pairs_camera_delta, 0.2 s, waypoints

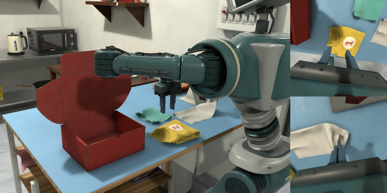R 363 5 1468, 3 93 38, 77 -26 59, 2. L 96 50 1139, 1 91 41, 78 -26 57, 44. Base. Camera 570, 3 -94 -33

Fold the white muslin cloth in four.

R: position x=-15 y=-9 z=-16 rotation rx=+1.4 ry=+0.7 rz=-2.0 grip=+2 | L: position x=+0 y=+0 z=+0 | base forward=+0 left=+0 turn_left=+0.0
